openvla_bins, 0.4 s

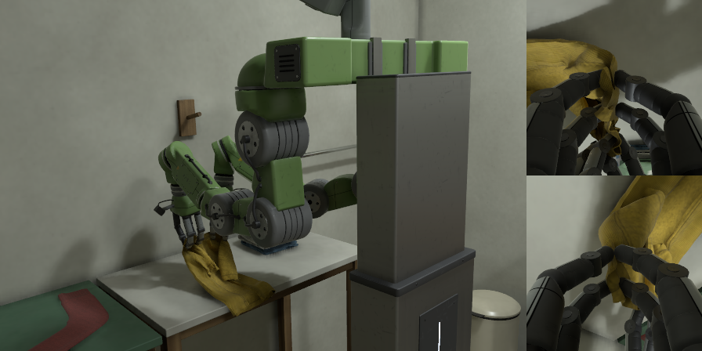R -131 178 1466, -8 99 7, -3 7 -100, 0, tips 18 -7 147, 18 8 149, -18 8 148, -18 -5 148. L -209 190 1420, 13 94 31, -58 -18 79, 1, tips 19 5 146, 18 -13 147, -18 -8 148, -18 8 147. Base. Camera 579, -4 -98 -20

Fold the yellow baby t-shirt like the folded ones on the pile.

117 137 144 128 128 128 0 128 128 128 128 128 128 128 128 128 128 128 128 117 138 144 120 129 122 0 128 128 128 128 128 128 128 128 128 128 128 128 128 128 128
